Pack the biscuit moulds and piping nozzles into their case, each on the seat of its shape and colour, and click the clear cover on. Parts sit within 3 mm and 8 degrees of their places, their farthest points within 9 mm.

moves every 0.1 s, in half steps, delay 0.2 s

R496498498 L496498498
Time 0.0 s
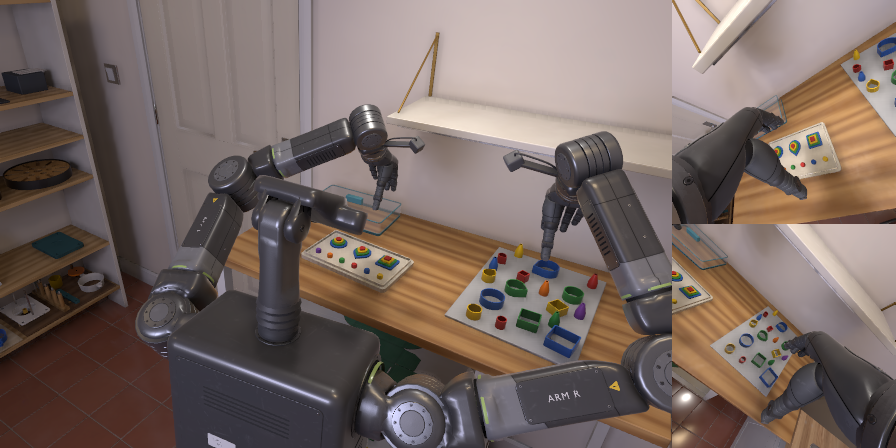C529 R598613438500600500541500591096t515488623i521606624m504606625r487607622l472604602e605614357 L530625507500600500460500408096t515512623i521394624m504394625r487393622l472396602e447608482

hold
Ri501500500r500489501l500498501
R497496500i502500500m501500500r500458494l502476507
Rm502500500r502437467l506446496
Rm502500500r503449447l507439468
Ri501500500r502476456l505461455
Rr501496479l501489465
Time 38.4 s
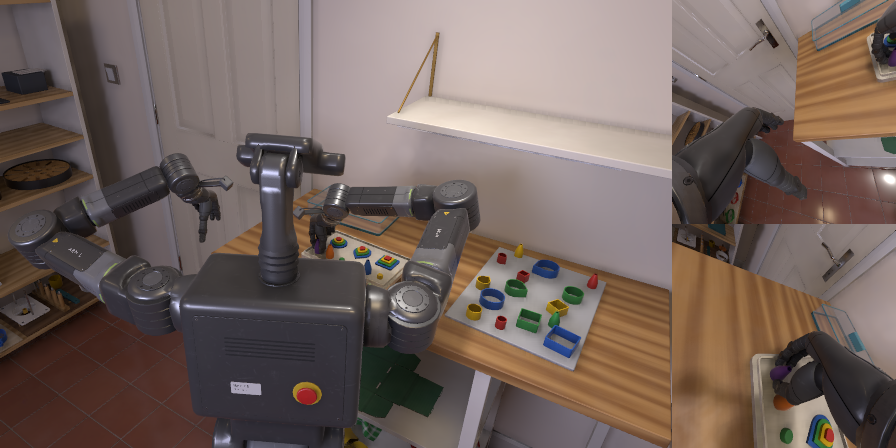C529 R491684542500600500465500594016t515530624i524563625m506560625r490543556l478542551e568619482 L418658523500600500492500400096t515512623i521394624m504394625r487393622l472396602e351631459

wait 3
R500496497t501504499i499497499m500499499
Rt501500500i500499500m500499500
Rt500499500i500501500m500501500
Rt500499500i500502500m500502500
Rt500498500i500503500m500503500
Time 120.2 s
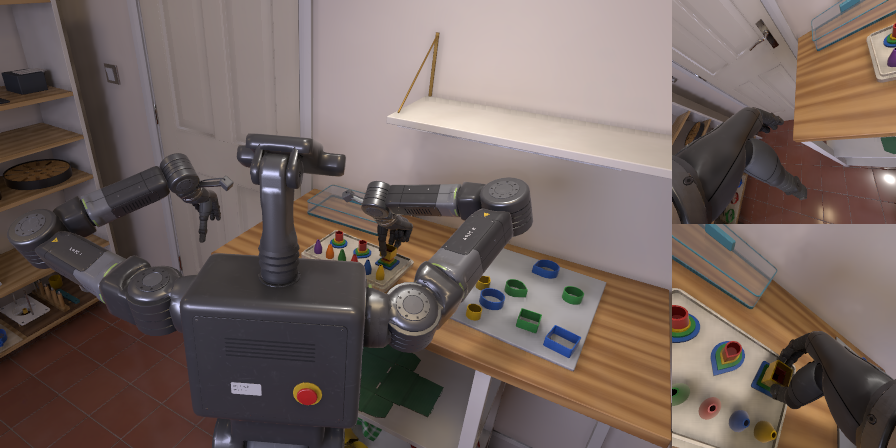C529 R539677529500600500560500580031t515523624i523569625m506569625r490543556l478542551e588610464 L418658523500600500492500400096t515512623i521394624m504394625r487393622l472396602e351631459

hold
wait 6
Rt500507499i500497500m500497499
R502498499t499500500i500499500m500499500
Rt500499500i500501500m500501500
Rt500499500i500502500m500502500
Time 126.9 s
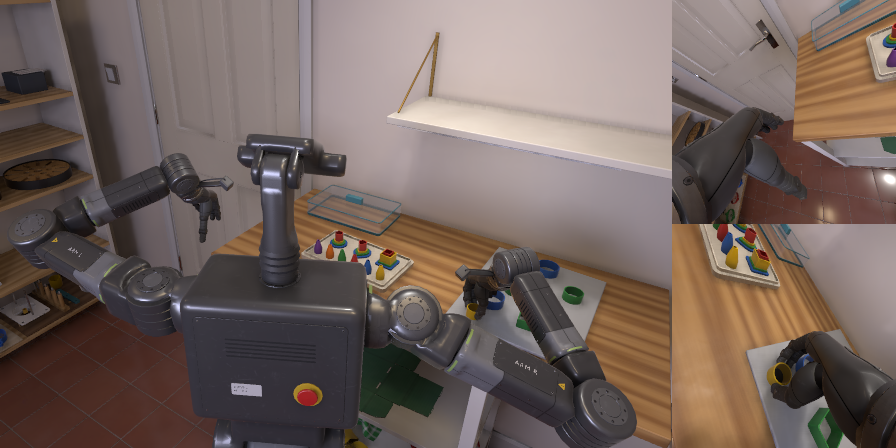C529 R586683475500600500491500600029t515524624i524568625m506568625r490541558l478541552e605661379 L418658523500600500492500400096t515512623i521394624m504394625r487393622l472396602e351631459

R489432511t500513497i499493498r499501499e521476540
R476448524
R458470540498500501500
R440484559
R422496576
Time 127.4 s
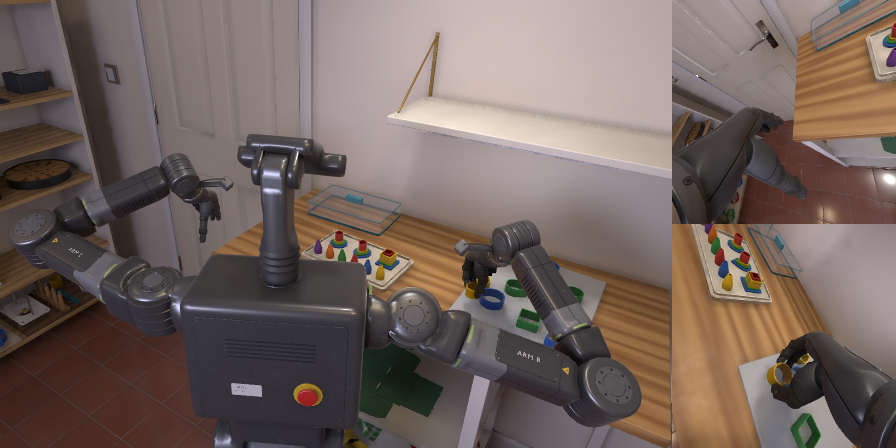C529 R584670477500600500490500600029t515524624i523568625m506568625r490542556l478542551e610656387 L418658523500600500492500400096t515512623i521394624m504394625r487393622l472396602e351631459

R409500588
R404500595
R401500597e490392631
R400500596e470398637
R400498596e454410637
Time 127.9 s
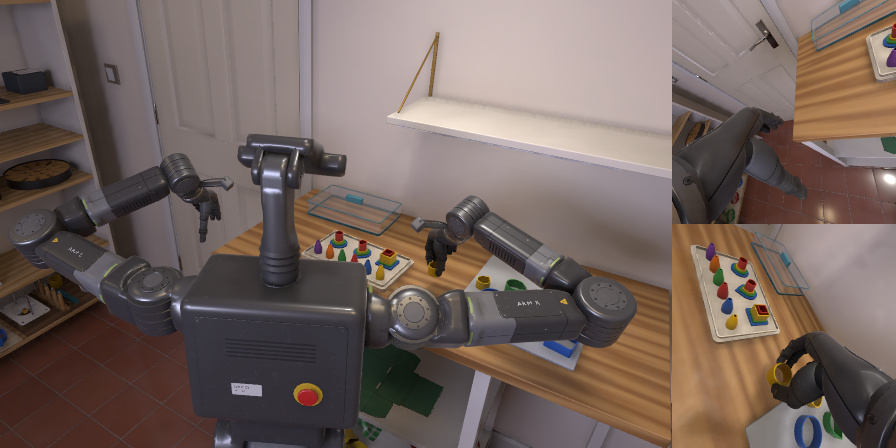C529 R562668498500600499490501600029t514524624i523568625m506568625r490542556l478542551e615633411 L419658523500600500492500400096t515512623i521394624m504394625r487393622l472396602e351631459

R400498596e440426632
R400496596
R404498595
R402498596m501495499r500501499
R404498595e407480602
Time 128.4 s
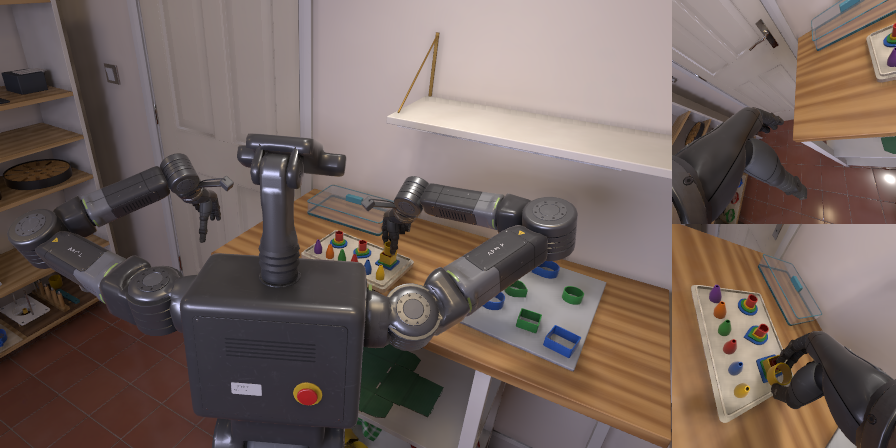C529 R539668520500600499490501600029t514524624i523568625m506568625r490542556l478542551e602612445 L418658523500600500492500400096t515512623i521394624m504394625r487393622l472396602e351631459

R403496593e398484594
R411496587e401496582
R420498577e412504566
R440504559
R462512539
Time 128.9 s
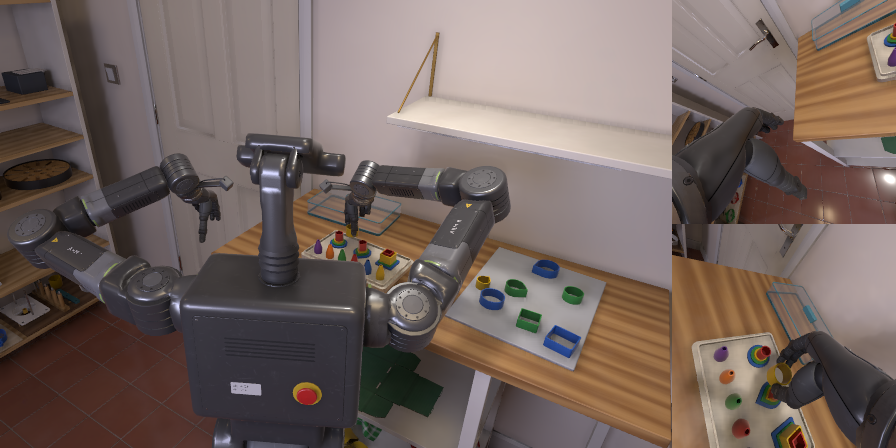C529 R512669546500600499490501600029t514524624i524568625m507568625r490543556l478542551e578607471 L418658523500600500492500400096t515512623i521394624m504394625r487393622l472396602e351631459

R483516521
R496506508
hold
hold
hold
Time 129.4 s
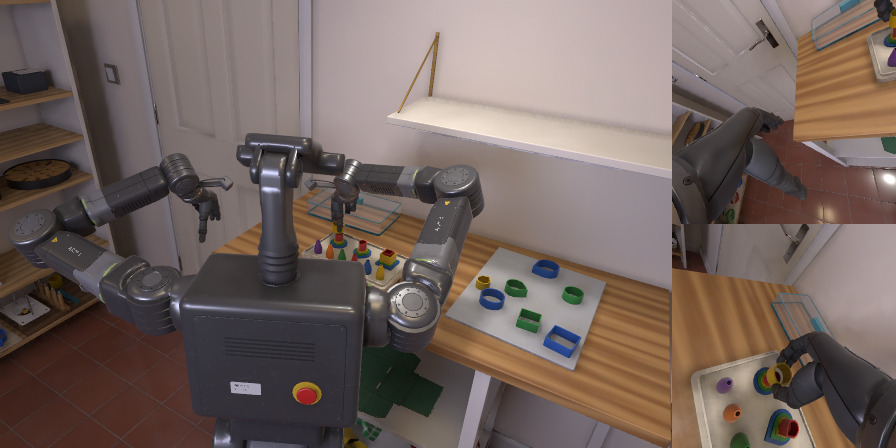C529 R504672554500600499491501600029t514524624i524568625m507568625r490543556l478542551e567609479 L418658523500600500492500400096t515512623i521394624m504394625r487393622l472396602e351630459

hold
Rt502513497m499494498
hold
R505496496
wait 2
R502498496
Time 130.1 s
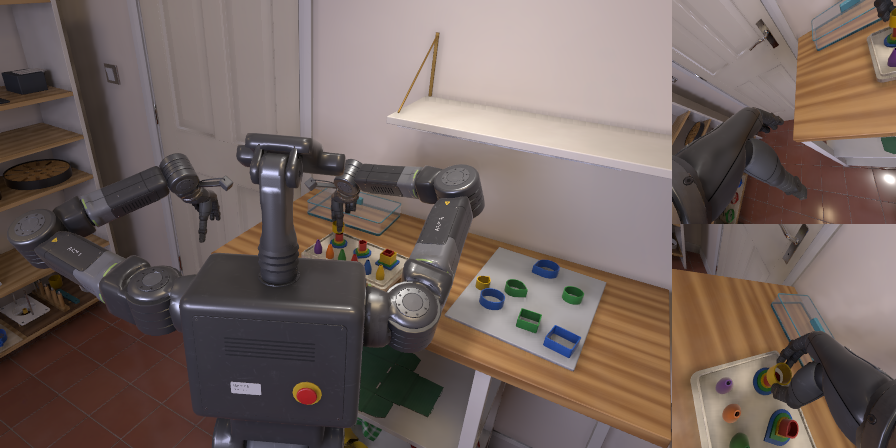C529 R504671554500600500490500600029t515524624i524568625m506568625r490543556l478542551e567609479 L418658523500600500492500400096t515512623i521394624m504394625r487393622l472396602e351630459

hold
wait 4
R503514500
R504530502
R506540501
R504534499
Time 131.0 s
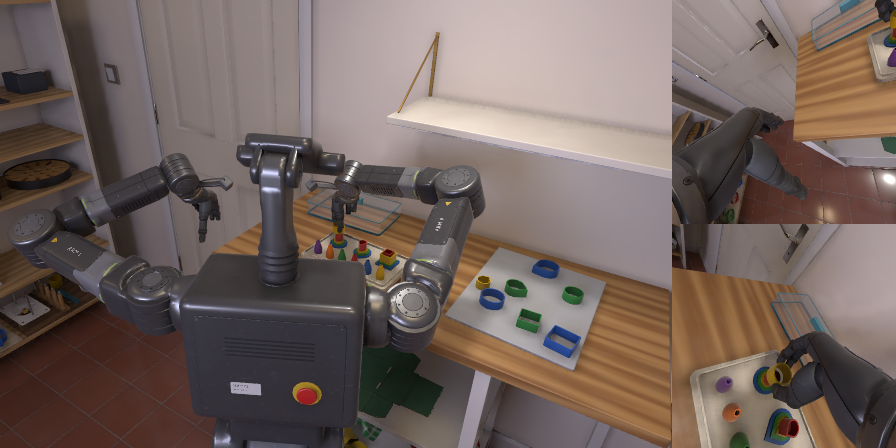C529 R505673554500600500490500600029t515524624i524568625m506568625r490543556l478542551e568610479 L418658523500600500492500400096t515512623i521394624m504394625r487393622l472396602e351630459

R503526498
R502516499
R500508497
hold
hold
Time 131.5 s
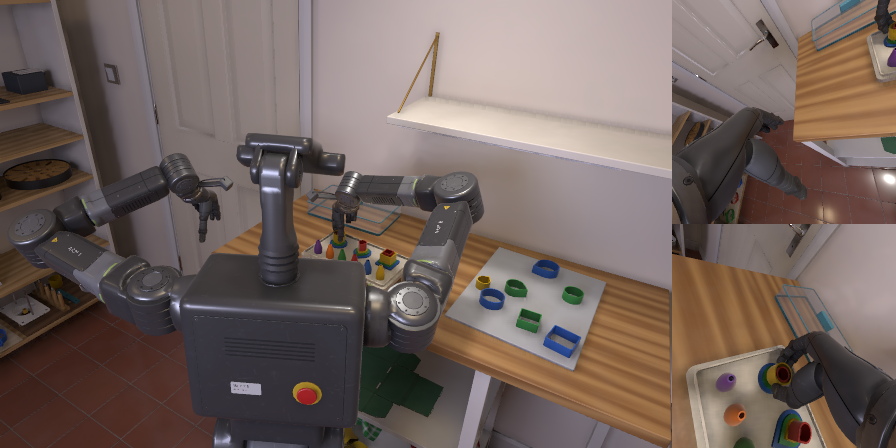C529 R505680554500600500490500600029t514524624i524568625m506568625r490543556l478542551e568614480 L418658523500600500492500400096t515512623i521394624m504394625r487393622l472396602e351630459

hold
hold
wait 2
Rt501506499i499496499m500497499
R503496498t500499500i500499500m500499500
Ri500501500m500501500
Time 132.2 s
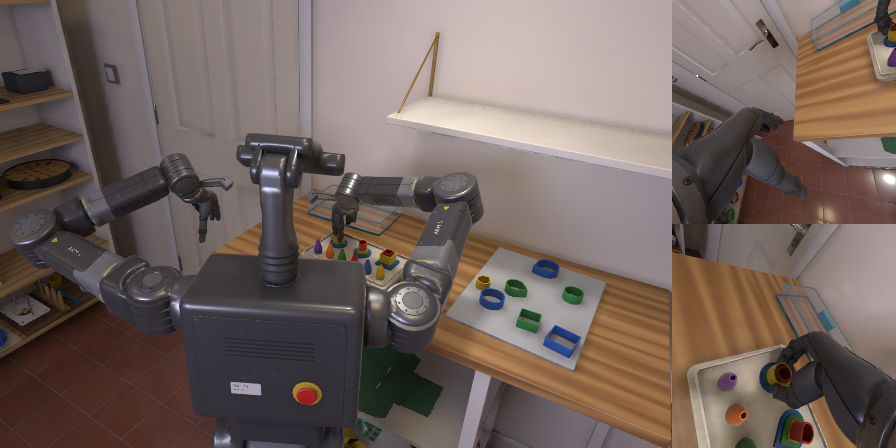C529 R505681554500600500490500600029t515524624i524568625m506568625r490543556l478542551e568614480 L418658523500600500492500400096t515512623i521394624m504394625r487393622l472396602e351630459

Rt500499500i500502500m500502500
Rt500499500i500503500m500503500
R502496499t500498500i500503500m500503500
R502486499t500492500i500509500m500509500r500499504l500499503e498488497
R502472499t500487500i500514500m500514500
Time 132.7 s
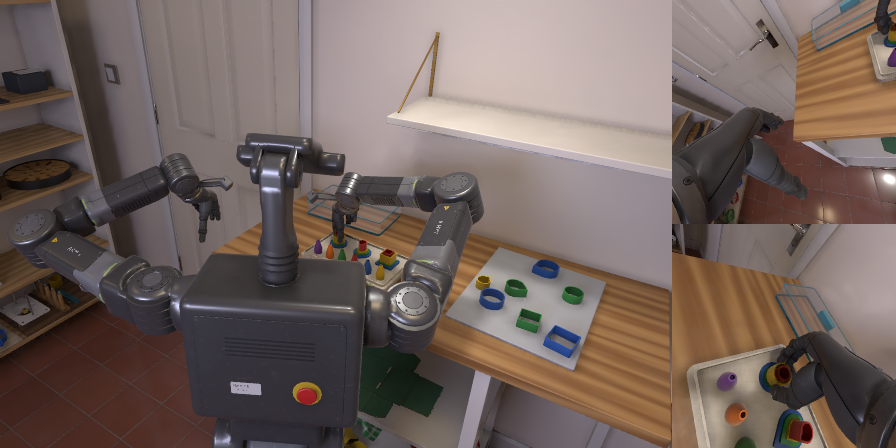C529 R505680554500600500490500600034t515521624i524571625m506571625r490543556l478542551e568614480 L418658523500600500492500400096t515512623i521394624m504394625r487393622l472396602e351630459

R506454495t500483500i500517500m500517500r500498507l501498506
R515446491t500489500l501499503
R535454483t500494500r500501503l500500502
R557470476r500500502l500500502
R584486465r500500502e569492452
